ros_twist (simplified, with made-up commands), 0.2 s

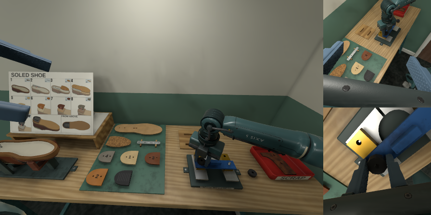R 453 -76 81, 2 -1 -100, -38 -92 0, 31. L 245 238 466, 56 -61 -56, -82 -53 -23, 110. Base. Camera 117 19 531, 83 17 -54, 21 -98 0

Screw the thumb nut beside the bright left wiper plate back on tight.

right_twist: {linear: {x: 0.000, y: -0.002, z: -0.001}, angular: {x: 0.05, y: -0.01, z: -2.08}}
right_gripper: {position: 0.000}
left_twist: {linear: {x: 0.000, y: 0.000, z: 0.000}, angular: {x: 0.00, y: 0.00, z: 0.00}}
left_gripper: {position: 0.110}
cmd_vel: {linear: {x: 0.000, y: 0.000}, angular: {z: 0.00}}
